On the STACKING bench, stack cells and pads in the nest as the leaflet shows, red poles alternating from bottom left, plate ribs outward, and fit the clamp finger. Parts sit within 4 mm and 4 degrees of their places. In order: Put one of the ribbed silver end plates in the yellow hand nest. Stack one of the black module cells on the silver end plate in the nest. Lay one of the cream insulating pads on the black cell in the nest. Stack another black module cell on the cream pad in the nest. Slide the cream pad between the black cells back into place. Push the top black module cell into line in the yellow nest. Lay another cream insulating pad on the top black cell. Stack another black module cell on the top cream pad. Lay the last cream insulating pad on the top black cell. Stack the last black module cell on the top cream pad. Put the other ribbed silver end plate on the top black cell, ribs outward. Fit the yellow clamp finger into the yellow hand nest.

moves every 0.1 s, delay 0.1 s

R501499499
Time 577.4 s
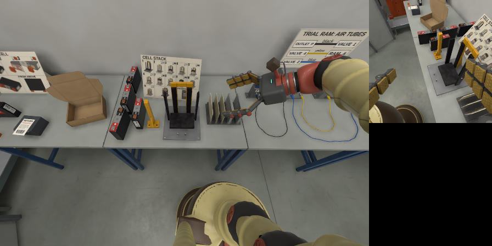C559 R537605337423560522527499596132e546527234

R502502501501498498500
R505508504504496495500
R508514507506493492500
R511517509507491490460
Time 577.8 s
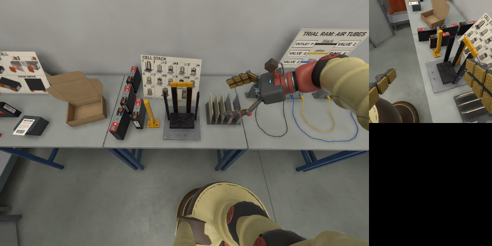C559 R539607338425563521523494597132e547527236

R513519512507490489460
R515520513508489488460
R515520514508489487460
R516519514508489487460
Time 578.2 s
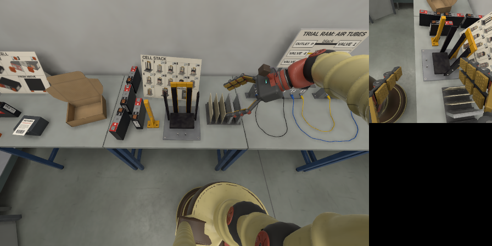C559 R544616344433573517505482598111e550527242

R517519515508489488460
R518519516509488488460
R519519517509488488460
R519519517508488489460
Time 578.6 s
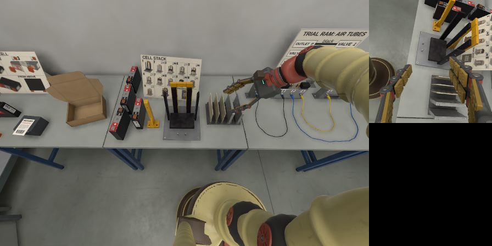C560 R551625351444582515484471594074e553528250

R520518518508488489467
R520518518509488488500
R520518519509488488500
R520518518508488489500
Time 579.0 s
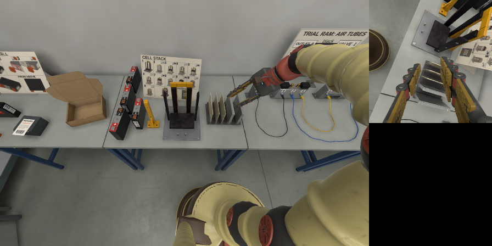C560 R559634359455588516462465585037e556529258

R522518519508488489500
R522518520509488489500
R521517520509488489500
R521517519509487489500
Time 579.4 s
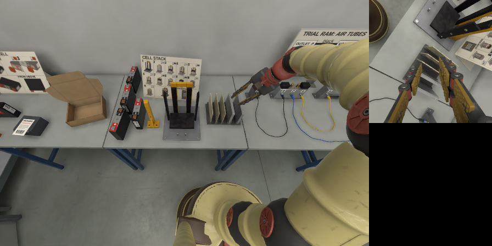C560 R568642368466592519441463572036e559532265

R521517520509487489500
R521517520509488489500
R520518520509488489500
R520518519509488489500
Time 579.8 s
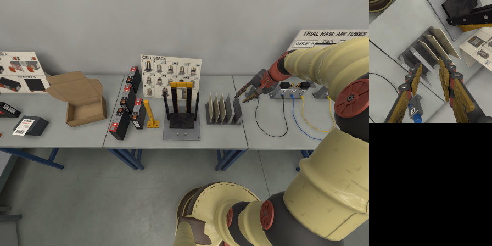C560 R577650377476594525424466555036e561534272

R519518518509488489500
R519517518510488488500
R517518517510488488500
R515519516510488489500
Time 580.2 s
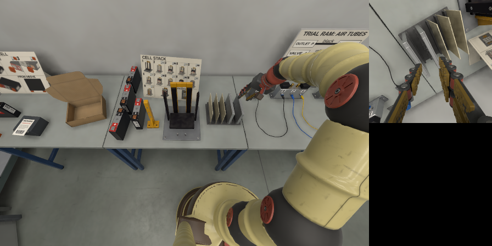C560 R584658386486593534410474535036e563538278

R514520515509488489500
R513520515509488488500
R510520514509489489500
R508520511509489489500
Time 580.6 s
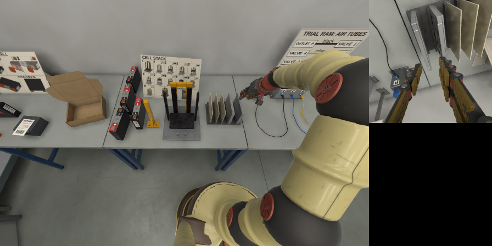C560 R590668393494590543402486515036e565542283

R506518508508491490500
R504515506507492491500
R502509503505495494500
R501504500
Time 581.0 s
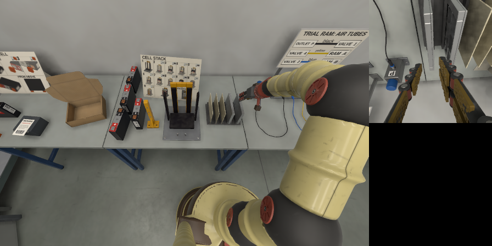C560 R592675397500586552400499501036e566547286

R500499499501500499500
hold
hold
R499502499
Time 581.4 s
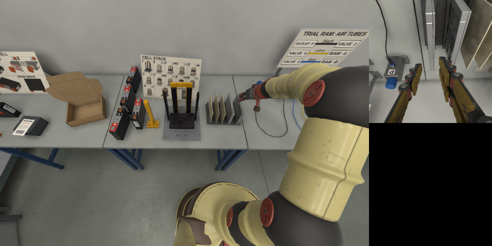C560 R592676397501585553400500501036e565548286

R497508499
R497516502
R499522507
R500524509
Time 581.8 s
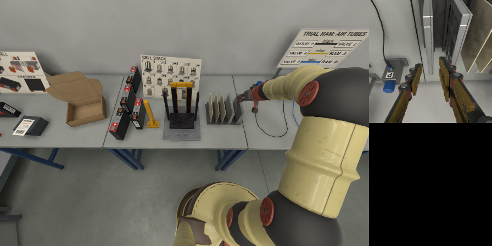C560 R591681399501585553400500501036e566550288

R500521507501500500464
R500514504
R500508501
R501503500
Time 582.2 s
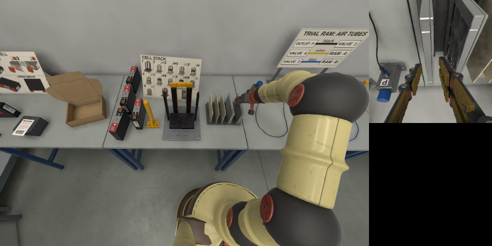C560 R591690401501585553400500501035e567557293

R501500500
hold
hold
hold
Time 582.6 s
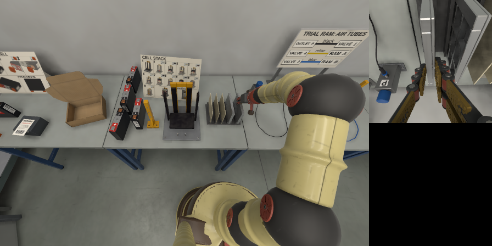C560 R591691402501585553400500501016e567558294

hold
hold
hold
R500497498
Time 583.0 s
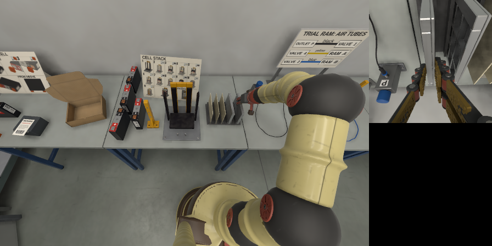C560 R591691402501585553400500501016e567558294

hold
hold
R500495498
R501486498
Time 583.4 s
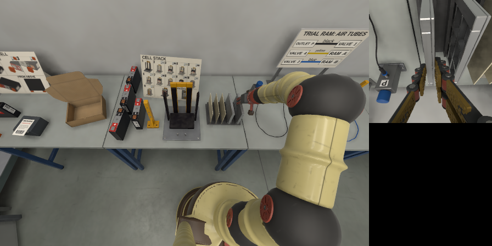C560 R591691402501585553400500501016e567558293

R501474498
R505462497501503501500
R509455494501507502500
R512450491502512503500
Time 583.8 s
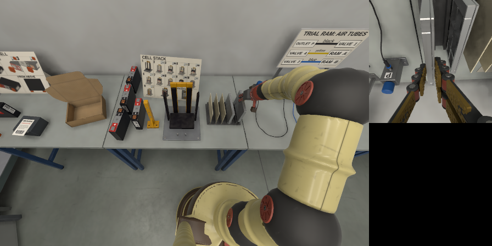C560 R592680401502584554400499504016e566552290

R512451487503515504500
R509455485504517505500
R505460484504518506500
R500465485505517507500
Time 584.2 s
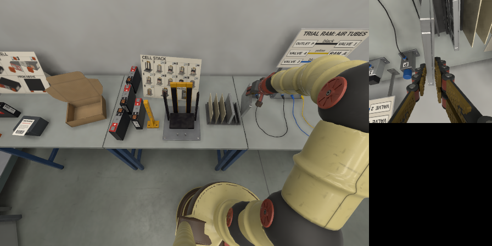C560 R596661396508582557404492525016e563541280

R496469485505516508500
R492473484505516509500
R490477483506515509500
R488481483507515509500
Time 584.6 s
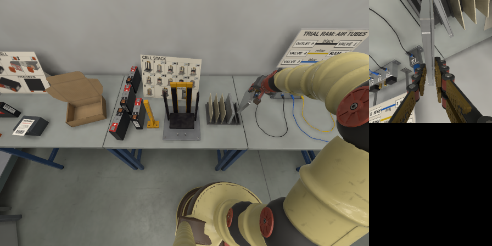C560 R594649390513579560414479546016e559533269

R487483483507514510500
R486486484507514510500
R485487485508514510500
R485490485509513509500
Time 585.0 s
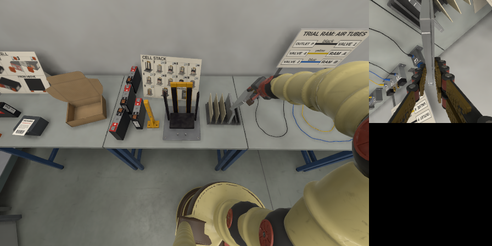C560 R589643383516574566430462560016e555530258

R485490485510512509500
R485492485510512510500
R486493485510512510500
R487495485511512509500
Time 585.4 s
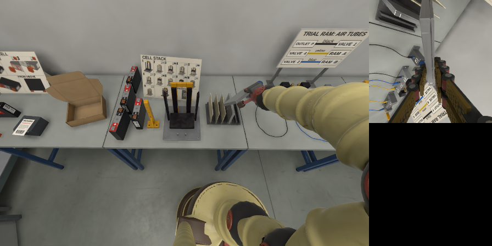C560 R582641378520566573448444565016e551530248

R488496486511511509500
R488496487512511509500
R489496487512511508500
R491497487512511507500
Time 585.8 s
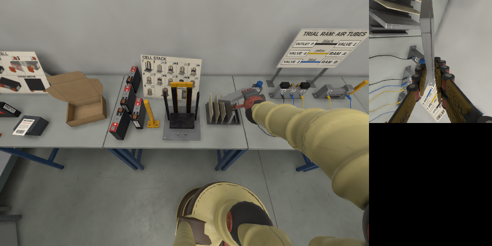C559 R577640373526555579467428561016e549532241

R493497489513511507500
R494497489514511507500
R496497489514511506500
R498498488514511505500
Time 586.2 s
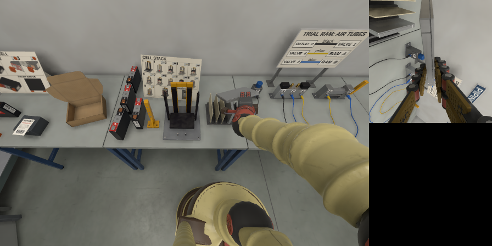C559 R574640368535542583484415550016e549534239

R499498489514510505500
R500498490514510504500
R502497492513510503500
R504498493512508503500
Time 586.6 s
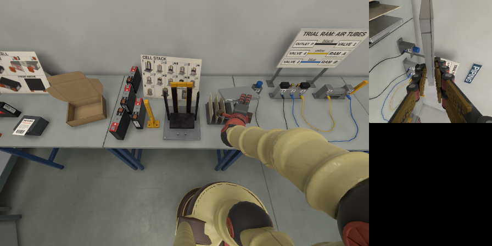C559 R574640364547528584496406534016e548537242

R504498494510506502500
R503498494506504501500
Re503525477
Re504524475
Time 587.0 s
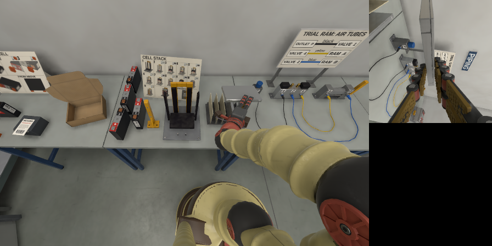C560 R575640362553520582500403524016e547539247

Re504524475
hold
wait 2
B499504500
B498511500
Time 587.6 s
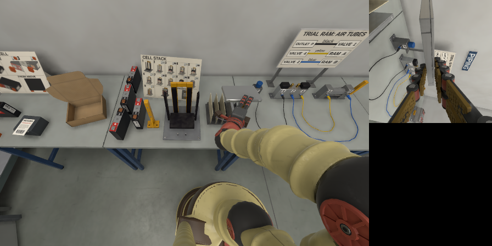C559 R575640362553520582500403524016e547539247

B496520500
B495527500
R496497499 B494534500
R498497499502501500500 B492541500
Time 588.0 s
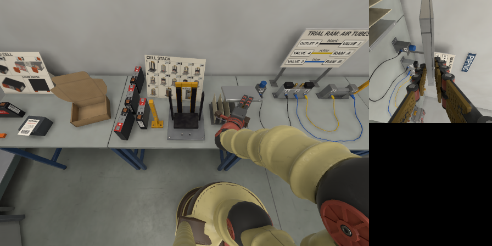C559 R574640362553520582500403524016e548540247

B491547500
B490550500
B490553500
R500498499502500500500 B490555501
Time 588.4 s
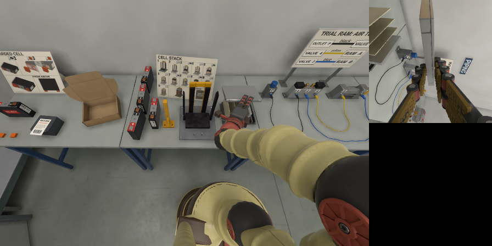C560 R575640362554520582500403523016e550540248

B490556501
B489555500
B490553500
B491549500
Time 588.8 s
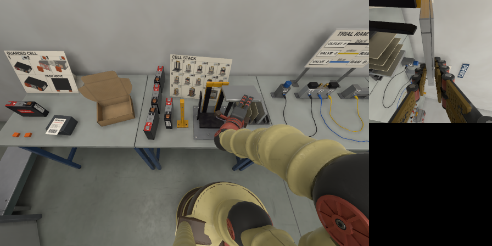C560 R575640362554519582500403523016e550540248

B492545500
B492539500
B493533500
B495525500
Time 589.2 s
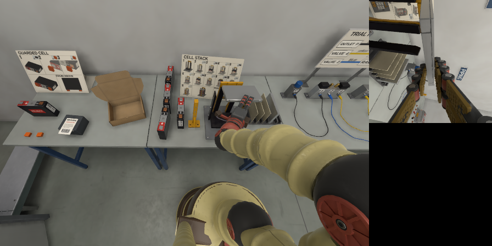C560 R575640362554519582500403523016e550540248

B497517500
B499509500
hold
hold
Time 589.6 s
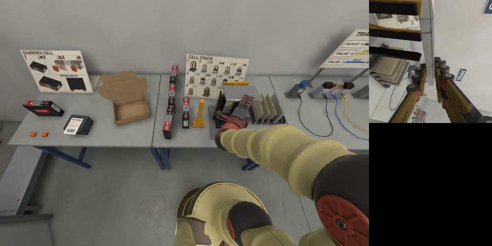C559 R576640363554519582500403523016e549540248

hold
hold
hold
hold
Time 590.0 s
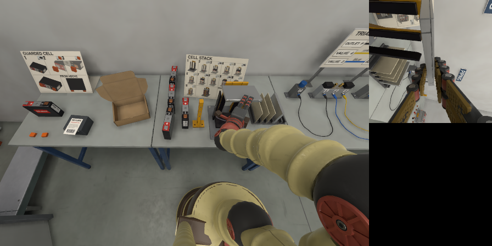C559 R575640362554519582500403522016e547540248

hold
hold
R506507498
R509516498501500501500
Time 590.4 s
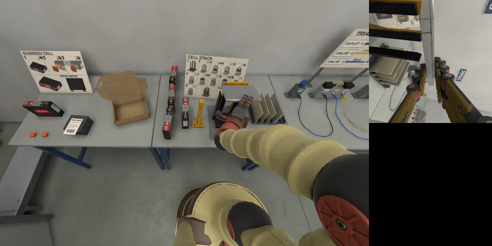C559 R575640363554519582500403522016e547540248

R507519499
R503517499
R501521498
R500527498
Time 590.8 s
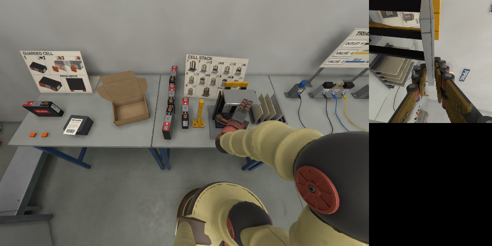C560 R577649363554519582501403522016e546543255

R501535498
R501540498
R501543498
R500543498
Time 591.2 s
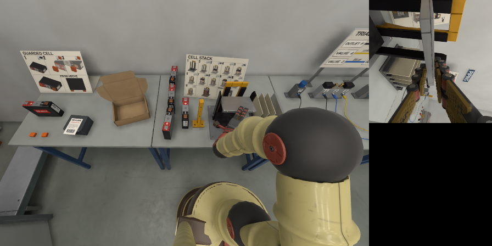C560 R577665363554519582501402522016e545552270

R500543498
R501543498
R501543498
R501543497
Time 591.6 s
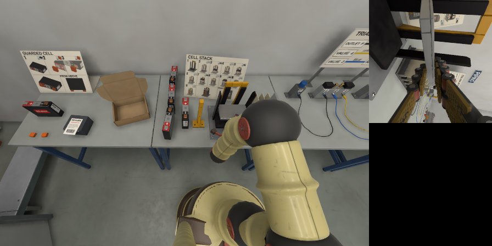C560 R577684362554519582501402522016e542567286

R500543497
R500541498
R501530498
R501518498
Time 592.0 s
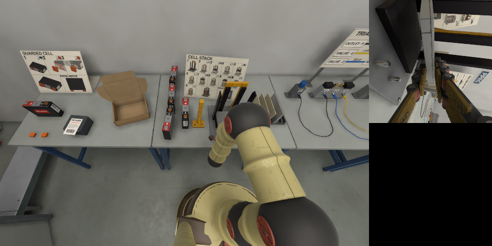C560 R577703362554519582500402522015e541584298

R500508498
R500504498500500500516
R500501499
hold
